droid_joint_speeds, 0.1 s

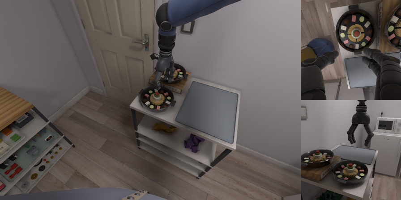R joints 121 0 -125 98 -51 26 -153, 717 148 226, 0 0 -100, 94 -33 0, 71, tips 0 -48 176, 15 45 178, -15 46 178. Torso joints 725. Camera 132 24 738, 63 22 -75, 32 -95 0

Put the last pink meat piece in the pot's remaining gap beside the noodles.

[0.05, 0.03, 0.05, 0.09, -0.02, 0.01, 0.05, 0.53, 0.000, 0.000, 0.000, 0.000, 0.000, 0.000, 0.000, 0.000, 0.000, 0.000]
